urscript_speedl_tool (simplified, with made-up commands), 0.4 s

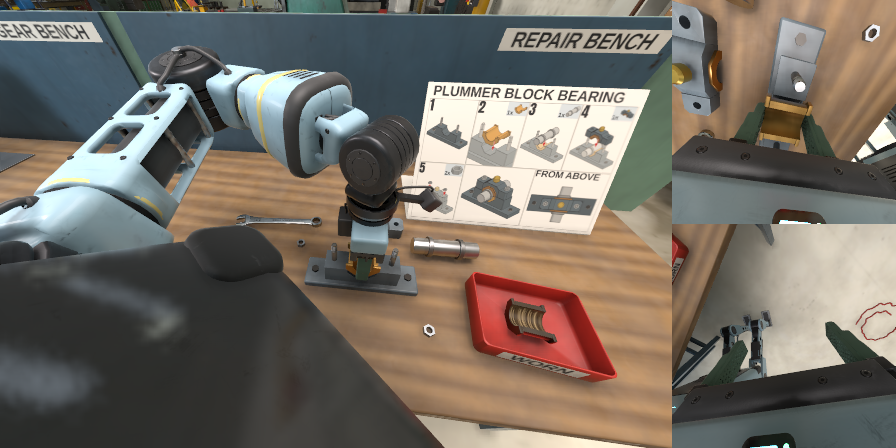R 393 149 -231, 0 100 0, 69 0 -72, 110. L 49 340 232, 0 100 0, -11 0 -99, 51. Base. Head 46 47. Camera 404, 0 73 69, 100 0 0

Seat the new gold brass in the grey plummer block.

right: speedl(in_tool([0.000, 0.000, 0.000, 0.00, 0.00, 0.00]), a=5)
right: rq_move(0)
left: speedl(in_tool([0.002, 0.002, 0.020, 0.03, 0.05, 0.00]), a=5)
left: rq_move(160)
set_base([0.000, 0.000, 0.000])
set_head([0.00, 0.00])
